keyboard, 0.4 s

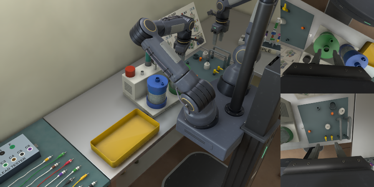R 449 897 1468, 0 100 0, 72 0 69, 49. L 217 901 1269, 0 100 0, -41 0 -91, 39. Base. Camera 1121, 0 66 75, 100 0 0

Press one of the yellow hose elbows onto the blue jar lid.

R> d9 f89 s23 q4 x21 L> a11 r13 s11 q17
